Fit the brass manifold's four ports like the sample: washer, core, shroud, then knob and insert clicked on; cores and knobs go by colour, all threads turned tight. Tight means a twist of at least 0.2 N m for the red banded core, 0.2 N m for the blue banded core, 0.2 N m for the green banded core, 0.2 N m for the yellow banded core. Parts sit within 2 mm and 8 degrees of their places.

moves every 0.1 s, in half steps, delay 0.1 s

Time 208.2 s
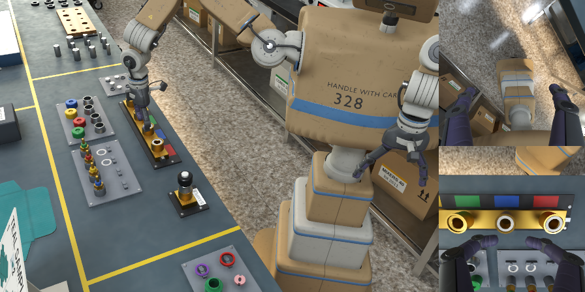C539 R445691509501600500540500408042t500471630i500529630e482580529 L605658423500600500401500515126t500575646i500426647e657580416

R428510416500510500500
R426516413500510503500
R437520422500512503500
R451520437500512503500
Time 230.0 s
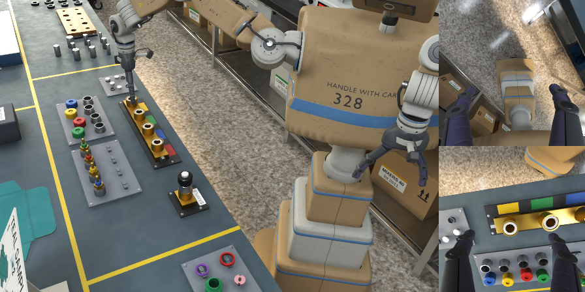C539 R430685555500600500527500404126t500426646i500574647e481587534 L605658423500600500401500516126t500575646i500426647e657580416

R498484457500476500500t500511499i500489499
R494484435500466500500t500507499i500491499
R491486414500460500500t500506499i500489499
R489490394500460500500t500505500i500488500
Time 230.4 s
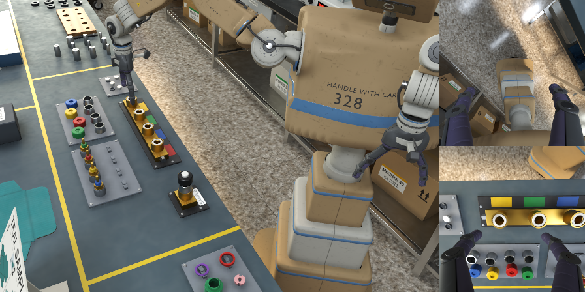C539 R429683546500600500542500409104t500439646i500560647e481583530 L605658423500600500401500515126t500575646i500426647e657580416

R489492384498460501500t500506500i500488500
R490494378498460501500t500507500i500487500
R489496381500462500500t500508500i500488500
R488496380499460498500t500508500i500488500
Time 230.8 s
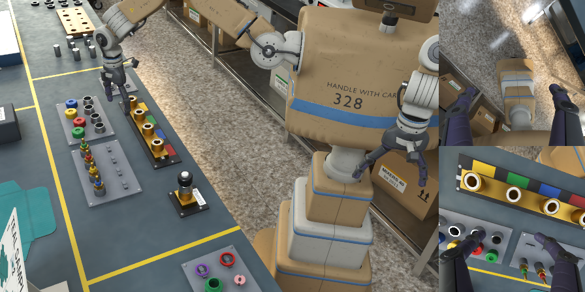C539 R425681517500600501571501429079t500448646i500544646e477579515 L605658423500600500401500516126t500575646i500426647e657580416

R488498382497460500500t500508500i500488500
R488500380498460501500t500508500i500488500
R488500382498462501500t500508500i500489500
R489502384497460500500t500511500i500495500e488526420
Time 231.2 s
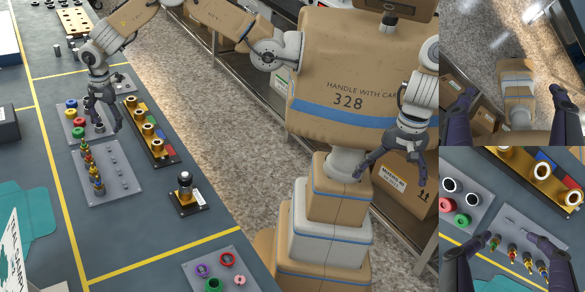C539 R422682491500600501589501454056t500458646i500530647e473582500 L605658423500600500401500516126t500575646i500426647e657580416

R490504393497460500500t500512500i500496500
R493504410498460501500t500512500
R496506434498464501500t500501500i500494499
R498508457498472501500t500503499i500491498
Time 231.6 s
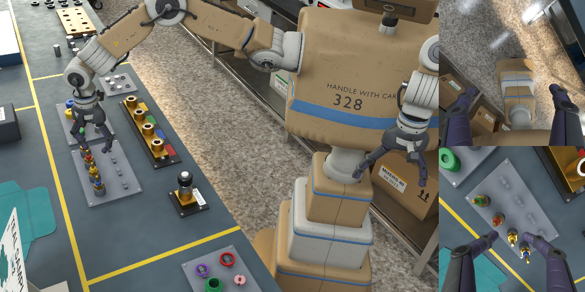C539 R419684469500600501598500482037t500471646i500525646e472587485 L605658422500600500401500516126t500575646i500426647e657580416

R499510476497480500500t500502500i500499500
R501508492t500507499i500496499
R503504500t500500501i500503501
Rt500501500i500504501
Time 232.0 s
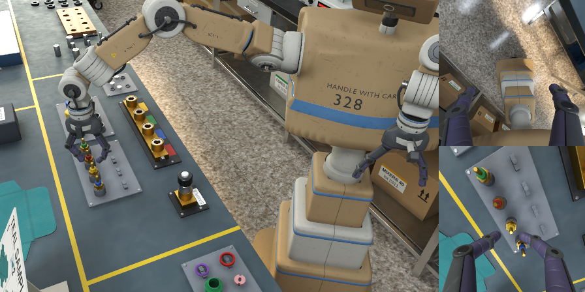C539 R418686464501600500600499494029t500475645i500520646e471590483 L605658423500600500401500516126t500575646i500426647e657580416

hold
Rt500501500
hold
hold
hold
